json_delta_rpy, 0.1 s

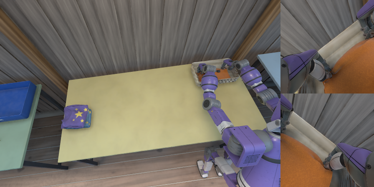R 777 -110 806, 7 0 -100, 99 9 7, 0, tips 15 49 124, 23 56 127, 4 49 125, -13 52 122. L 768 98 807, 7 -1 -100, -99 9 -7, 1, tips 16 -37 125, 22 -53 126, 3 -52 126, -13 -47 122. Base. Camera -15 692 1943, 49 -1 -87, -12 -99 -6

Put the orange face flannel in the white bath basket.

{"right": {"position": {"x": 0.4, "y": -0.1, "z": 1.7}, "grip": 0.36, "thumb": {"thumb_x": 0.2, "thumb_y": -4.8, "thumb_z": -1.2}, "index": {"index_x": 0.0, "index_y": 3.2, "index_z": -0.5}, "middle": {"middle_x": 0.0, "middle_y": 2.7, "middle_z": -1.3}, "ring": {"ring_x": 0.6, "ring_y": 1.7, "ring_z": -0.6}}, "left": {"grip": 0.00}}
